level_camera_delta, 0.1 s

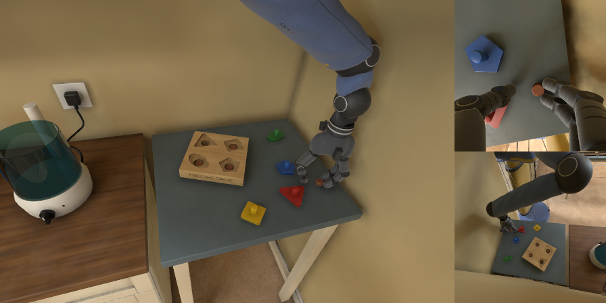R 296 526 482, 0 100 1, 100 0 -2, 44, tips 0 -36 177, 15 31 178, -15 30 178. Base. Camera 551, 3 67 74, 100 -5 0

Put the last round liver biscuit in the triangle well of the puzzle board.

R500500500500500500491t500505500i500494500m500495500 B500500500
